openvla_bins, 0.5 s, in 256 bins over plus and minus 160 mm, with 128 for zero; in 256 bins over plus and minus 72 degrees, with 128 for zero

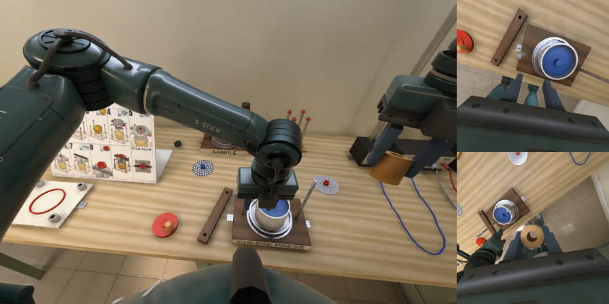R 259 17 281, 0 74 67, 87 33 -37, 39. L 70 127 428, -4 66 75, 100 3 2, 42. Base. Head 5 42. Camera 547, 0 -74 -67

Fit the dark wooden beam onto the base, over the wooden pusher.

128 128 128 128 128 128 78 74 150 150 125 145 146 97 128 128 128 128 128
